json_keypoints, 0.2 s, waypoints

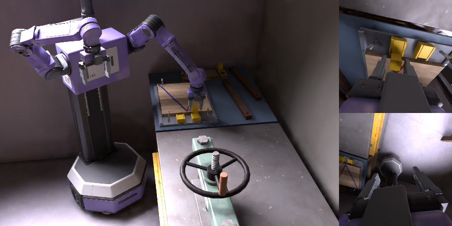R 470 -186 460, 0 0 -100, 0 -100 0, 94. L 462 367 80, -10 6 -99, -51 -86 0, 49. Base. Camera 1720 -730 1197, -66 49 -57, 60 80 -1
{"right": {"points": [470.2, -186.3, 580.3, 470.3, -129.3, 460.3, 470.2, -243.3, 460.3]}, "left": {"points": [474.0, 360.1, 199.7, 445.0, 337.3, 80.5, 479.8, 396.4, 80.4]}, "base": [0.0, 0.0, 0.000]}

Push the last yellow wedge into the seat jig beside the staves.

{"right": {"points": [470.1, -186.2, 580.3, 470.2, -129.1, 460.3, 470.1, -243.1, 460.3]}, "left": {"points": [474.1, 360.1, 211.5, 445.1, 337.3, 92.3, 479.9, 396.4, 92.3]}}
